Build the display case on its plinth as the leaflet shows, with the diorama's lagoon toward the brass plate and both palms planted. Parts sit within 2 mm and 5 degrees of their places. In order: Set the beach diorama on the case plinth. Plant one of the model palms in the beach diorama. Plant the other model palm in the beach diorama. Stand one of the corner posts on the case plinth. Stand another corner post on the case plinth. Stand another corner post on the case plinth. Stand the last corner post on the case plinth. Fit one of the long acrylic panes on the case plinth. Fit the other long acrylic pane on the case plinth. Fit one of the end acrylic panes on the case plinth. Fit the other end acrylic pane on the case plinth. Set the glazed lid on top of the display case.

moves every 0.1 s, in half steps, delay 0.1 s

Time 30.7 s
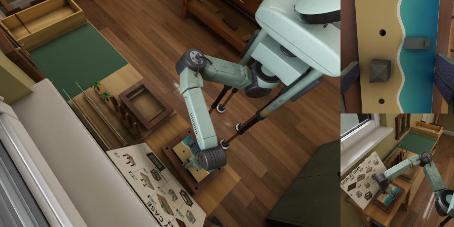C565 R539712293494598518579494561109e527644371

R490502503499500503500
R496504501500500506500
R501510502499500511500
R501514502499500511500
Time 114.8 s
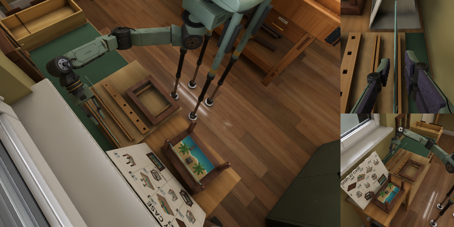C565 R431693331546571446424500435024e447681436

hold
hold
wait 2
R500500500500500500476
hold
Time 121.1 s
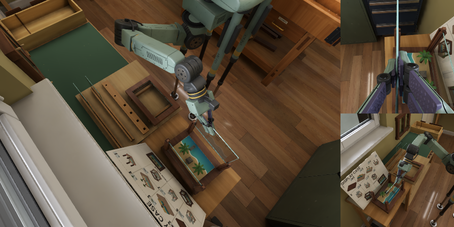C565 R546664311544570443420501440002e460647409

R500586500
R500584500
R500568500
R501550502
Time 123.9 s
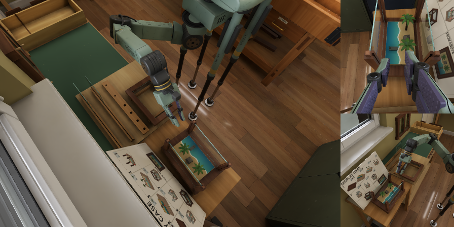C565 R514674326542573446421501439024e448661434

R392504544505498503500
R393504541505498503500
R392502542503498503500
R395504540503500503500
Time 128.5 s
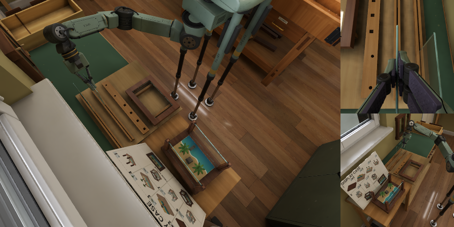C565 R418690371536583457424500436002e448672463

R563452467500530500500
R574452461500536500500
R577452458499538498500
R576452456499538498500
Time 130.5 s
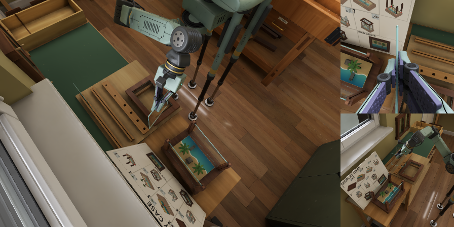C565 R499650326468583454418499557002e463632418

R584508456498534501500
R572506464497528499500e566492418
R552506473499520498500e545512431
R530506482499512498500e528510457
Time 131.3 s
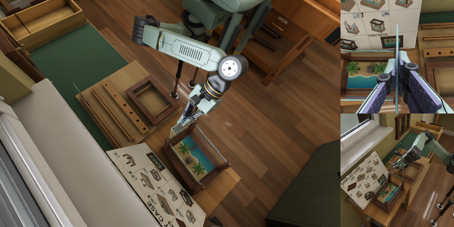C565 R520652315455583466439500579002e483628393

hold
hold
R500502500
R500506500
R500510500
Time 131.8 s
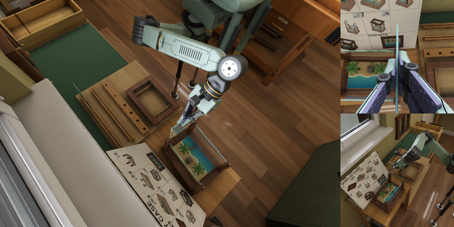C565 R520653315455583466439500579002e482628393

R500510500
R500512500
R500512500
R500512500
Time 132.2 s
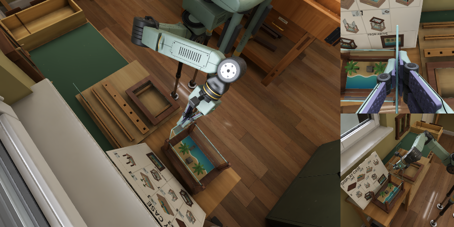C565 R520655315455583466439500579002e482629393

R500512500
R500512500
R500510500
R500510500
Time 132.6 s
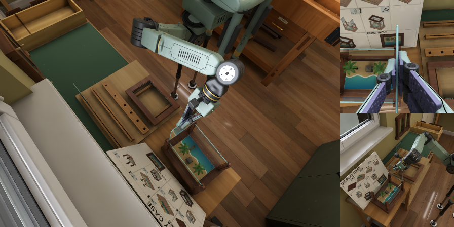C565 R520658315455583466439500579002e481630392

R500510500
R500508500
hold
hold
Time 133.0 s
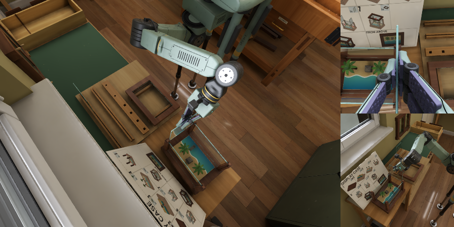C565 R520660314455583466439500579002e481630392

hold
R500520500
R500546500
R500568500
R500582500
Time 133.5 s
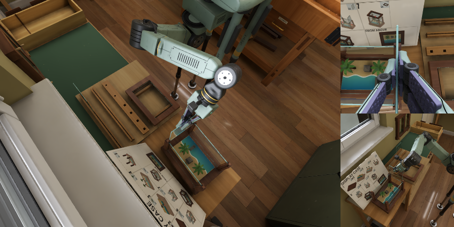C565 R520664315455583466439500579002e480632392

R500588500
R500584500e484540489
R501566502e488534489
R501548502
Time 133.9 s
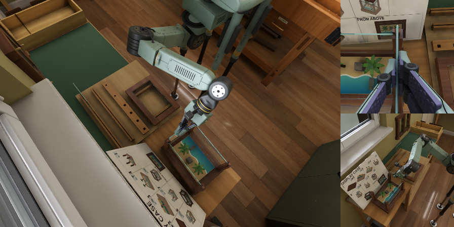C565 R520682314455582466439500579002e476639390

R500530500
R500520500
hold
R500504500
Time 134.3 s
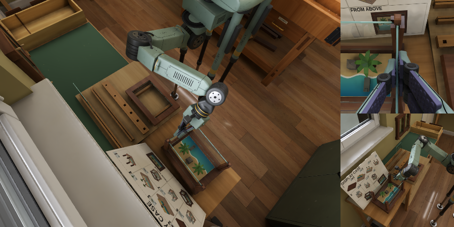C565 R520689315455583466439500579002e475643389

hold
hold
R500500500500500500518
hold
hold
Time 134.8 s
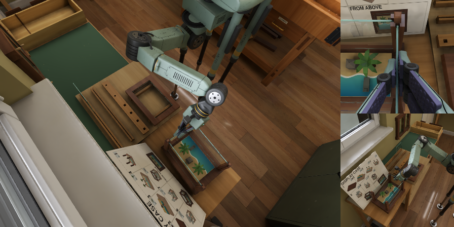C565 R520690315456583466439500579002e475643389

hold
hold
hold
R500484500
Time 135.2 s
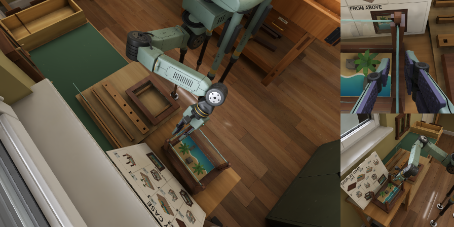C565 R520690315456583466439500579024e475643389

R500452500
R498432501
R492428502500496500500
R469444508500488500500
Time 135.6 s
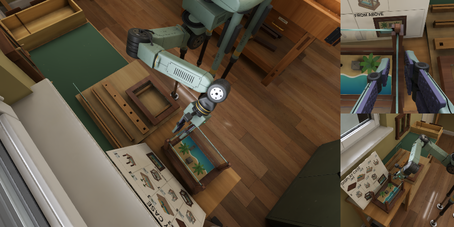C565 R520682315456583466439500579024e476639390

R436458517499476503500
R409468525499468503500
R398474529498462501500e420538602
R393476526498460501500e425550604
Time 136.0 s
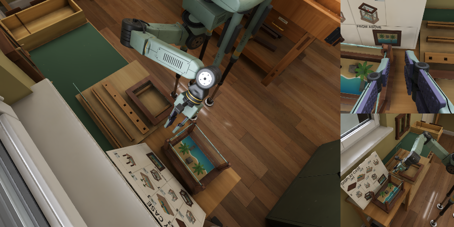C565 R512673317459582460430500571024e467638403

R392480525497460503500e436554601
R392480523497460503500e447556597
R392482523498460501500e459560587
R390484519498462501500e469560573
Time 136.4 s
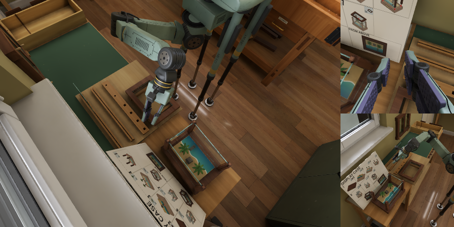C565 R489668323472581449412500548024e453650424

R387484514499462503500
R386486512497462503500
R385492510496462501500
R389500515498462501500
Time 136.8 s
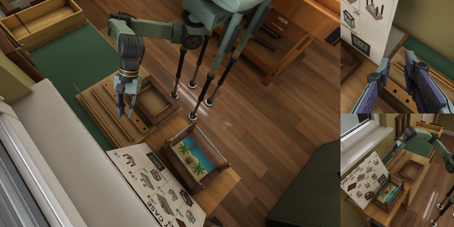C565 R463664327489580441402500518024e448661437

R392508525498460501500
R400516535496460501500
R403526544496460501500
R408534553498460501500
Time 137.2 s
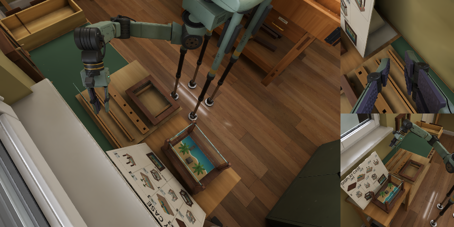C565 R440665332507579439401501490024e447670442

R411540563498460501500e499528509
R417544567498460501500
R424548569498462501500
R428548570498462501500
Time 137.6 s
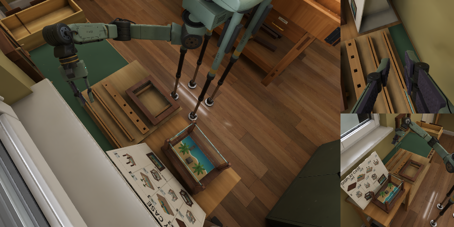C565 R421673345525577442408501462024e446676444

R432548570498462501500
R444542560499468503500e501478489
R459530543501478502500e503474489
R477516526501488502500
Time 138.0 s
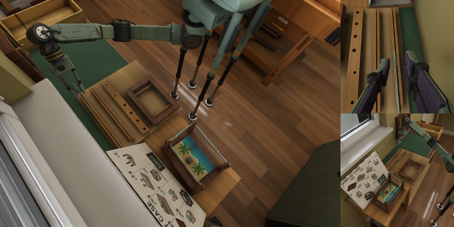C565 R407683359540576449421500439024e446675442

R490506509
R497504503
hold
hold
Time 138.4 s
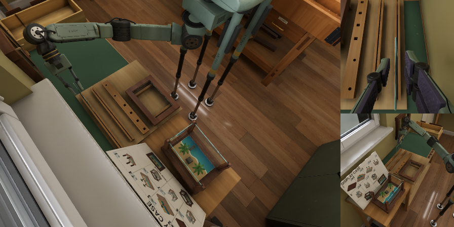C565 R404685363542576451424500435024e446673441

hold
R503524495
R506550492
R508556491502498499500
R506544492
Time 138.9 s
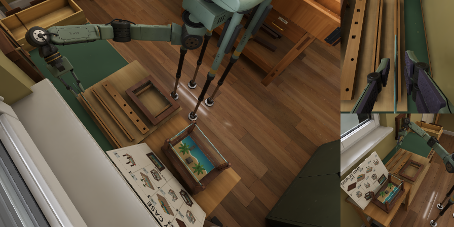C565 R404690362542577451424500435024e446676442

R503524495500500500500
hold
hold
hold
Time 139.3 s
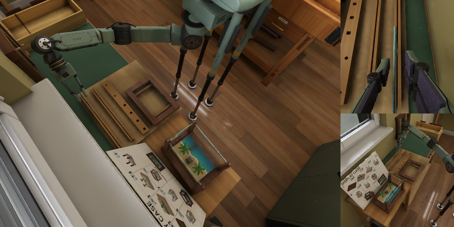C565 R405696361542577452424500434024e446680443

R500498500500500500476
hold
hold
hold
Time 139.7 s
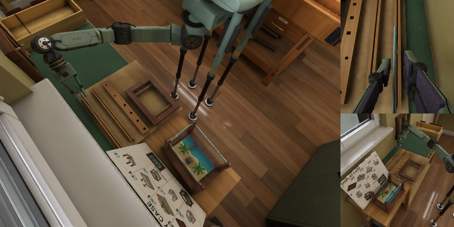C565 R405696361542577451424500435018e446680443

hold
hold
hold
hold
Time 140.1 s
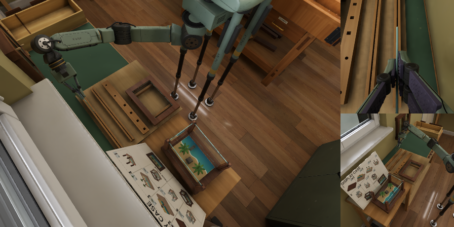C565 R405696361542577451424500434002e446680443

R500496500
R500476500
R504452499
R522444489500506500500
